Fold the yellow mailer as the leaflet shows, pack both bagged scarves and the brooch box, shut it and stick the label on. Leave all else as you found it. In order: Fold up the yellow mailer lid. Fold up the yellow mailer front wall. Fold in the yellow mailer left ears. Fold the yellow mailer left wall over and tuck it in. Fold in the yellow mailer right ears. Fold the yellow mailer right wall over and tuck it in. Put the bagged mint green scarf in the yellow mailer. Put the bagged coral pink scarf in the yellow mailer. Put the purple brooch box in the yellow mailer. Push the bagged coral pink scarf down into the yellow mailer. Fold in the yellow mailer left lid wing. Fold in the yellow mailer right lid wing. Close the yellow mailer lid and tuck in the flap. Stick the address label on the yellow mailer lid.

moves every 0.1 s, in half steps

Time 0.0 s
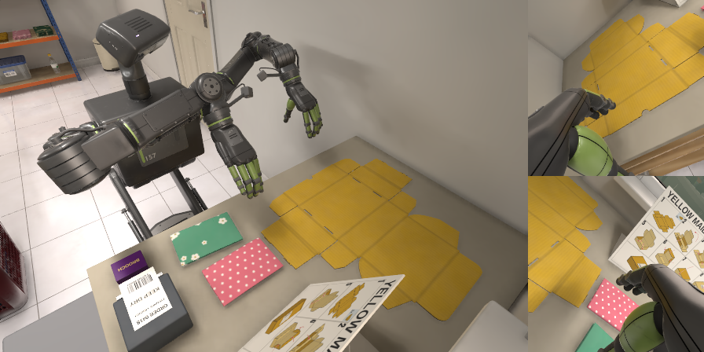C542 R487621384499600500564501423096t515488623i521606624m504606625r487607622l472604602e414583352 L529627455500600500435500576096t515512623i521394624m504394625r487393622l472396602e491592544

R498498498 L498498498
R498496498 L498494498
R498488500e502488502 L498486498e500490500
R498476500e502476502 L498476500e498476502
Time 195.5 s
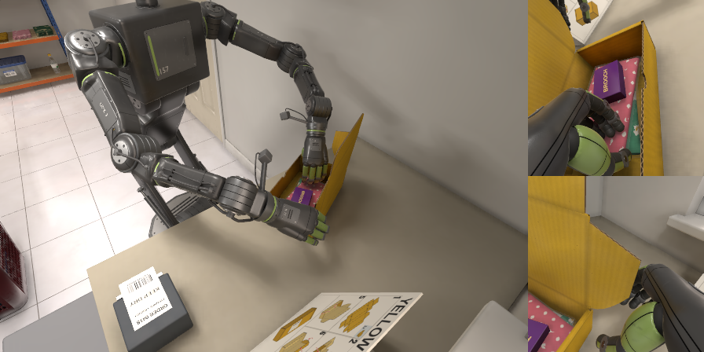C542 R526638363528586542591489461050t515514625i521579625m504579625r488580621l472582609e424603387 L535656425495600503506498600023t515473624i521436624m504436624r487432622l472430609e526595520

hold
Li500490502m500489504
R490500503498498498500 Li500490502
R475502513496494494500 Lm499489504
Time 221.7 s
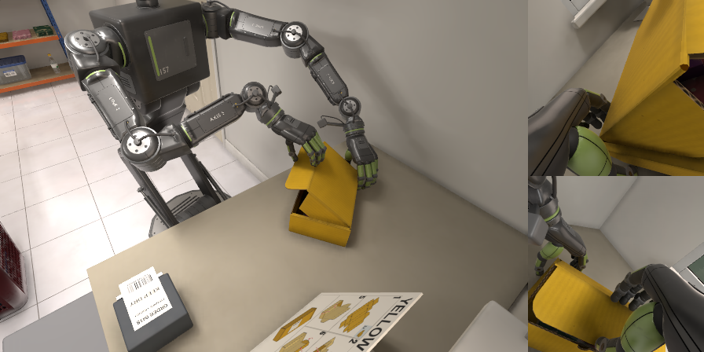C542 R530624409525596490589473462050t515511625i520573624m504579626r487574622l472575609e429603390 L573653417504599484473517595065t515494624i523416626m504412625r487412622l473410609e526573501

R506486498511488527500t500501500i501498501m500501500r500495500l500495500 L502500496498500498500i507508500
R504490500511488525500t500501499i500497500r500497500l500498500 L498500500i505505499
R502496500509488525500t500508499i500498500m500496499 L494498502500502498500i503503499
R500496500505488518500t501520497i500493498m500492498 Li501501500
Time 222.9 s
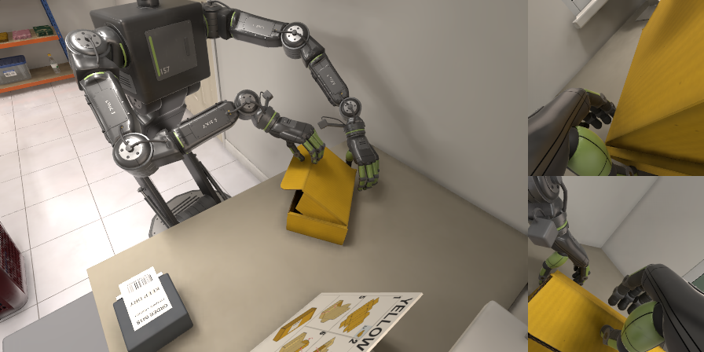C542 R531623409539591488587459473030t515524624i521568625m504570625r487569622l473572609e423605388 L574653417505598483473518595067t515494624i521413625m504412625r487412622l473410609e526574501

Rt499490502
hold
Rt500498501
Rt500501500
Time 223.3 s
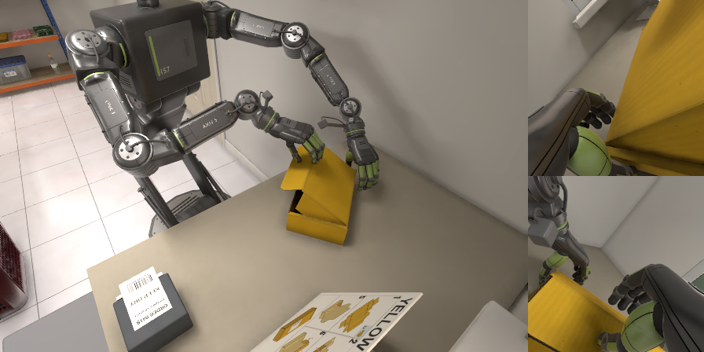C542 R531623409539591488587460473037t514517626i521569626m504570625r487569622l473572609e423605388 L574653417505598483473518595067t515494624i521413625m504412625r487412622l473410609e526573501

Rt500502500
Rt500504499
Rt500504499
Rt501504499
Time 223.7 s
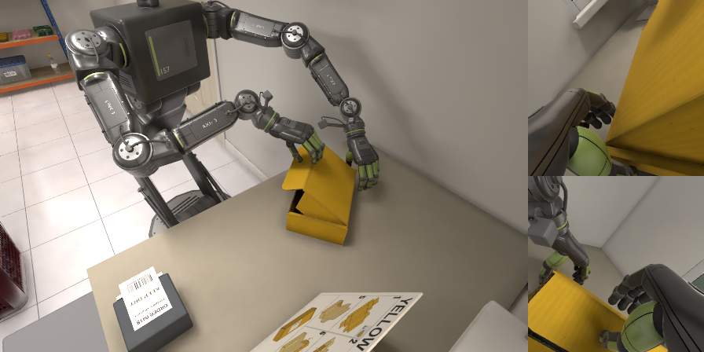C542 R531623409539591488587460473033t514521625i521569626m504570625r487569622l473572609e423605388 L574653417505598483473518595067t515494624i521413625m504412625r487412622l473410609e526573501

Rt501504499 L496498502
hold
Rt501503500
hold
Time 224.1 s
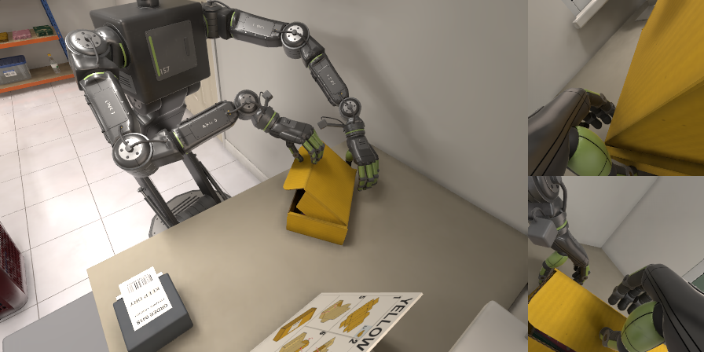C542 R531623409539591488587460473031t515524624i521569626m504570625r487569622l473572609e423605388 L573653417505598483473518595067t515494624i521413625m504412625r487412622l473410609e526573501

Rt501498500i500504500m500504500r500504500l500504500
R506500500502498504500t501488500i500513500m500512501r500512500l500510500 L492496506
R514502497504498508500t501485499m500511500r500512500 L481496509
R512504499503500512500t501486499l500507500 L483498509500498500500
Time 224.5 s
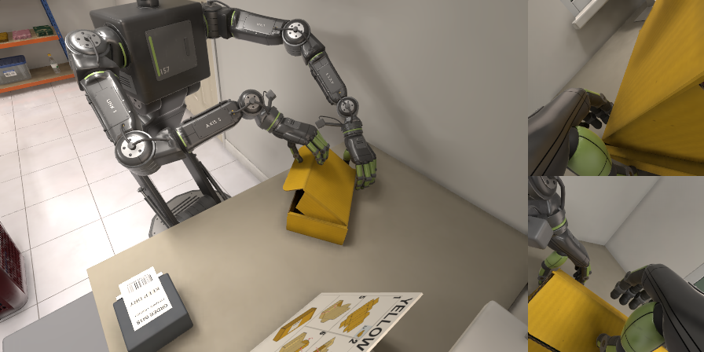C542 R533624409535593490589464473053t515513624i521581626m504580625r487581622l473581609e425604388 L571653418505598483472518594067t515494624i521413625m504412625r487412622l473410609e527572502

R504508502503500512500t501490499l500504500 L492498506
R502512500502498508500
R506516496t500497500
R508518494t500500501
